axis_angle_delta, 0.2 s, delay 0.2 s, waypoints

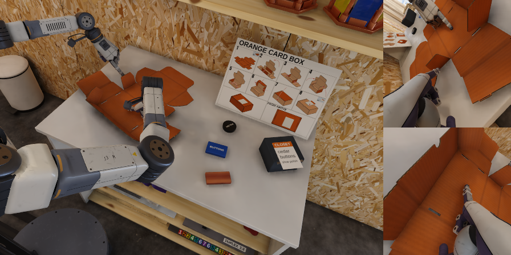R 556 -31 -3, -1 -38 -92, 5 92 -38, 72, tips 16 15 107, 25 161 61, 6 43 74, -10 40 66, -21 39 60. L 651 337 45, 22 21 -95, -15 97 18, 62, tips 16 -15 107, 27 -142 100, 6 -44 74, -10 -40 66, -22 -39 59. Base. Camera 124 -576 823, 52 38 -77, 67 -74 8

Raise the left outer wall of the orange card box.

right position: -0.4 -0.4 -1.1; rotation: -0.96 0.13 0.26 4.5; gripper: 6.9; thumb: 0.0 0.0 0.0; index: 0.7 -0.4 1.3; middle: 0.0 0.1 0.0; ring: 0.0 0.0 0.0; little: 0.1 0.0 -0.1
left position: -7.3 10.9 1.5; rotation: 0.21 0.96 -0.19 13.6; gripper: 6.4; thumb: 0.0 0.0 0.0; index: 0.0 -0.3 -0.4; middle: 0.0 0.0 0.0; ring: 0.0 0.0 0.0; little: 0.0 0.0 0.0
base: 0.0 0.0 0.0
